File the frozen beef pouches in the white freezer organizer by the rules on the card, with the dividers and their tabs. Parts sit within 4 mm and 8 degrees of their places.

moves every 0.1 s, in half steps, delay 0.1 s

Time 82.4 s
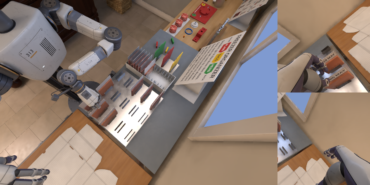C569 R416611231500600500593500463096t515488623i521606624m504606625r487607622l472604602e333616223 L436680297500600500422500563016t515469624i524438625m506438625r490460566l479461559e464642382

L498504501
L495520503500504500500
L491538505t500496500i500505500m500504500
L493548504500504500500
L496542502t500496500i500505500m500504500
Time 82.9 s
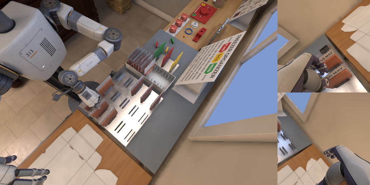C569 R416611231500600500593500463096t515488623i521606624m504606625r487607622l472604602e333616223 L435685298500600500424500564011t515467624i524440626m506440625r490460566l479461559e463644383

L500528500t500496500i500505500m500504500
Lt500496500i500499500m500504500
Lt500496500i500498500m500505500
Lt500496500i500498500m500505500
Lt500496500m501500500
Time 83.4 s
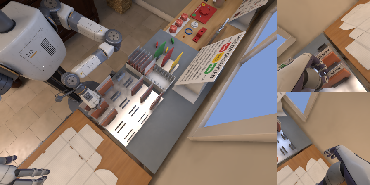C569 R416611231500600500593500463096t515488623i521606624m504606625r487607622l472604602e333616223 L435689298500600500424500565002t515461624i524442626m506446625r490460566l479461559e463647383

Lt501491497i499505499m500504498
Lt503475488i497513495m499512493r500500497l500499498
Lt505463477i496520490m497521487l500500497
Lt506461474i496520490m496523485r500500497l501500497
Lt506461474i496520490m496523485r500500497l501500498
